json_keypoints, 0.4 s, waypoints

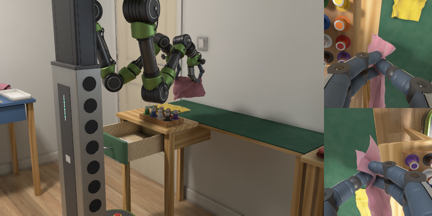R 541 -85 1025, 16 0 -99, -99 2 -16, 0, tips 0 -16 142, 12 -4 142, -12 -3 144. L 539 86 1026, 17 0 -99, 99 4 17, 0, tips 0 6 146, 12 -3 147, -12 -3 147. Base. Camera -792 -1420 1337, 62 75 -24, 77 -63 0
{"right": {"points": [521.3, -85.0, 1143.3, 550.7, -85.4, 1026.5, 530.9, -85.0, 1023.2], "thumb": [0.0, -16.1, 142.2], "index": [11.5, -4.2, 142.4], "middle": [-11.5, -3.4, 143.6]}, "left": {"points": [519.0, 85.7, 1143.9, 549.0, 86.4, 1027.3, 529.2, 85.7, 1023.9], "thumb": [0.0, 6.1, 145.6], "index": [11.5, -3.4, 147.3], "middle": [-11.5, -3.5, 147.1]}, "base": [0.0, 0.0, 0.000]}

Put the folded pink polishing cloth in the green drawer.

{"right": {"points": [423.0, -86.2, 1143.1, 453.8, -86.2, 1026.7, 434.1, -85.8, 1023.2], "thumb": [0.0, 7.0, 130.5], "index": [11.5, -18.8, 133.0], "middle": [-11.5, -21.4, 132.8]}, "left": {"points": [422.1, 84.5, 1143.4, 452.9, 85.7, 1027.0, 433.2, 85.0, 1023.5], "thumb": [0.0, -24.7, 124.8], "index": [11.5, 23.3, 131.6], "middle": [-11.5, 22.5, 131.6]}}
